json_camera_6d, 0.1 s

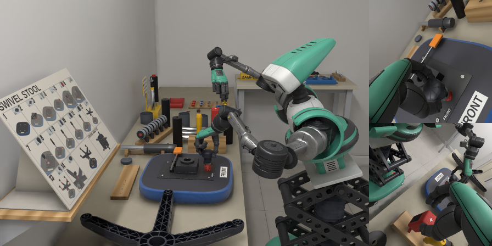R 187 -126 1914, 3 94 34, 16 33 -93, 41, tips 15 19 125, 24 74 125, 6 75 126, -10 40 66, -22 39 60. L 95 122 1602, 1 94 34, 80 19 -57, 43, tips 16 -18 124, 24 -77 125, 6 -75 126, -10 -40 66, -21 -39 60. Base. Camera 777, -2 -95 -32
{"right": {"position": [0.187, -0.126, 1.914], "rotation": [0.987, -0.080, 0.142, 0.160, 0.331, -0.930], "gripper": 0.041, "thumb": [0.015, 0.019, 0.125], "index": [0.024, 0.074, 0.125], "middle": [0.006, 0.075, 0.126], "ring": [-0.010, 0.040, 0.066], "little": [-0.022, 0.039, 0.060]}, "left": {"position": [0.095, 0.122, 1.602], "rotation": [0.603, -0.277, 0.748, 0.797, 0.192, -0.572], "gripper": 0.043, "thumb": [0.016, -0.018, 0.124], "index": [0.024, -0.077, 0.125], "middle": [0.006, -0.075, 0.126], "ring": [-0.010, -0.040, 0.066], "little": [-0.021, -0.039, 0.060]}, "base": [0.000, 0.000, 0.000]}

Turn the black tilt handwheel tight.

{"right": {"position": [0.187, -0.126, 1.913], "rotation": [0.987, -0.080, 0.142, 0.160, 0.332, -0.930], "gripper": 0.040, "thumb": [0.015, 0.019, 0.125], "index": [0.024, 0.074, 0.125], "middle": [0.006, 0.075, 0.126], "ring": [-0.010, 0.040, 0.066], "little": [-0.021, 0.039, 0.060]}, "left": {"position": [0.095, 0.123, 1.601], "rotation": [0.875, -0.173, 0.451, 0.483, 0.292, -0.825], "gripper": 0.028, "thumb": [0.015, -0.022, 0.124], "index": [0.023, -0.073, 0.125], "middle": [0.006, -0.073, 0.125], "ring": [-0.010, -0.040, 0.066], "little": [-0.021, -0.039, 0.059]}, "base": [0.000, 0.000, 0.000]}
